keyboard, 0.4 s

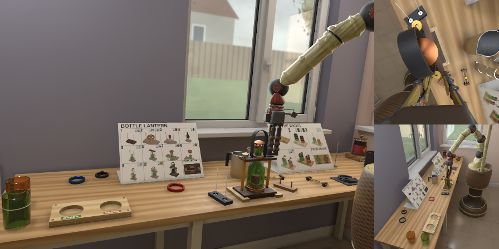R 397 281 1153, -1 100 1, -4 -1 100, 31. Base. Camera 486, 1 16 99, 100 -6 0

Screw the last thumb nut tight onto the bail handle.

> q7 x4
